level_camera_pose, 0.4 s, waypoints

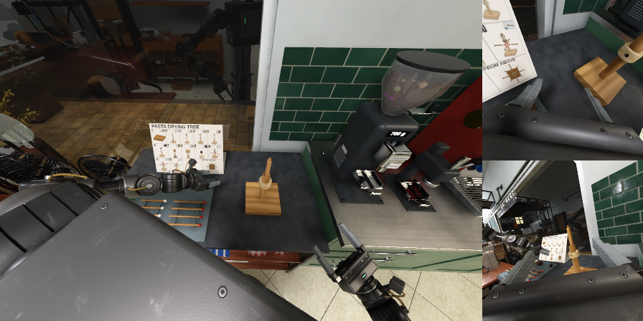R 267 518 145, -52 -24 82, 85 0 53, 110. L -140 647 459, 63 57 52, 65 -3 -76, 78. Base. Camera 1611, 0 75 66, 100 0 0
R567630286448476582585500553110 L465662365563557552565497424078 B500500500

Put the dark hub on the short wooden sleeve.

L435671369532557575592498461078
